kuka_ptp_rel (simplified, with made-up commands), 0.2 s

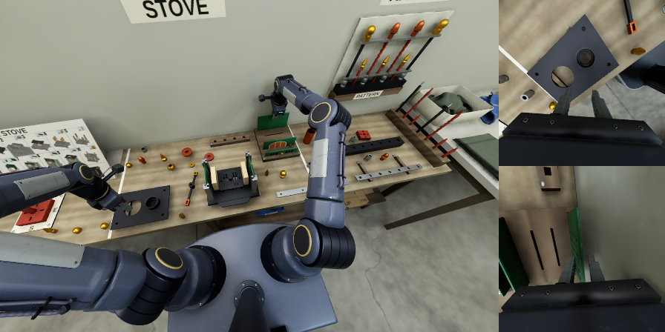R joints 13 65 20 41 -40 61 -85, 725 -291 130, 28 0 -96, 96 0 28, 24. L joints 41 16 10 114 -29 43 -56, 341 409 141, 0 -1 -100, -71 -71 1, 38. Torso joints 476. Base. Camera 41 -13 756, 52 -11 -85, -20 -98 0

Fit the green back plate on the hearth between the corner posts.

R: GRIP(0.0)
